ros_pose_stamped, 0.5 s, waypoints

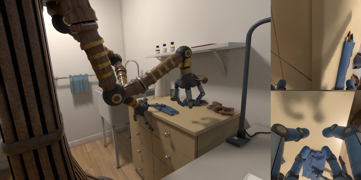R 636 -272 255, 17 0 -99, -69 71 -12, 48, tips 0 -34 178, 34 0 179, 0 34 178, -34 0 179. L 594 68 101, 76 16 -63, 36 71 61, 195, tips 0 137 159, 138 0 162, 0 -138 162, -138 0 161. Base. Camera 0 -781 494, 48 86 -18, 86 -50 -7
right_pose: {position: {x: 0.6355, y: -0.2724, z: 0.2550}, orientation: {x: -0.379, y: 0.921, z: -0.033, w: 0.080}}
right_gripper: {position: 0.0483}
right_thumb: {thumb_x: 0.0000, thumb_y: -0.0341, thumb_z: 0.1783}
right_index: {index_x: 0.0341, index_y: -0.0001, index_z: 0.1786}
right_middle: {middle_x: -0.0002, middle_y: 0.0339, middle_z: 0.1784}
right_ring: {ring_x: -0.0343, ring_y: 0.0004, ring_z: 0.1788}
left_pose: {position: {x: 0.5937, y: 0.0677, z: 0.1014}, orientation: {x: 0.310, y: 0.848, z: 0.226, w: 0.366}}
left_gripper: {position: 0.1954}
left_thumb: {thumb_x: 0.0000, thumb_y: 0.1371, thumb_z: 0.1588}
left_index: {index_x: 0.1381, index_y: 0.0000, index_z: 0.1616}
left_middle: {middle_x: 0.0002, middle_y: -0.1377, middle_z: 0.1618}
left_ring: {ring_x: -0.1382, ring_y: 0.0002, ring_z: 0.1615}
base: {forward: 0.0000, left: 0.0000, turn_left: 0.000}

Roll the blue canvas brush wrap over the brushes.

right_pose: {position: {x: 0.6354, y: -0.2722, z: 0.2547}, orientation: {x: -0.378, y: 0.922, z: -0.033, w: 0.080}}
right_gripper: {position: 0.0485}
right_index: {index_x: 0.0344, index_y: -0.0001, index_z: 0.1788}
right_middle: {middle_x: -0.0005, middle_y: 0.0348, middle_z: 0.1789}
right_ring: {ring_x: -0.0342, ring_y: 0.0005, ring_z: 0.1789}
left_pose: {position: {x: 0.5914, y: 0.0708, z: 0.0878}, orientation: {x: 0.304, y: 0.841, z: 0.233, w: 0.381}}
left_index: {index_x: 0.1380, index_y: 0.0000, index_z: 0.1611}
left_middle: {middle_x: 0.0003, middle_y: -0.1383, middle_z: 0.1613}
left_ring: {ring_x: -0.1384, ring_y: 0.0003, ring_z: 0.1614}
base: {forward: 0.0002, left: -0.0001, turn_left: 0.000}
